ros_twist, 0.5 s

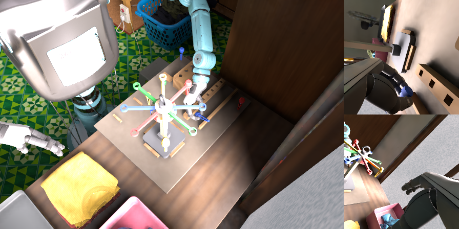R 447 -282 353, 26 22 -94, 72 61 34, 96, tips 15 -12 123, 21 106 124, 4 106 125. L 542 244 64, 54 0 -84, 1 100 0, 15, tips 14 -31 124, 21 -62 125, 4 -60 125. Base. Camera 879 -238 991, -37 37 -85, 68 73 2

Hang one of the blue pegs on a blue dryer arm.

right_twist: {linear: {x: 0.000, y: 0.000, z: 0.000}, angular: {x: 0.00, y: 0.00, z: 0.00}}
right_gripper: {position: 0.096}
right_thumb: {thumb_x: 0.000, thumb_y: 0.000, thumb_z: 0.000}
right_index: {index_x: 0.000, index_y: 0.000, index_z: 0.000}
right_middle: {middle_x: 0.000, middle_y: 0.000, middle_z: 0.000}
left_twist: {linear: {x: 0.024, y: 0.050, z: 0.140}, angular: {x: -0.15, y: 0.87, z: 0.61}}
left_gripper: {position: 0.000}
left_thumb: {thumb_x: 0.000, thumb_y: 0.000, thumb_z: 0.000}
left_index: {index_x: 0.000, index_y: 0.000, index_z: 0.000}
left_middle: {middle_x: 0.000, middle_y: 0.000, middle_z: 0.000}
cmd_vel: {linear: {x: 0.000, y: 0.000}, angular: {z: 0.000}}
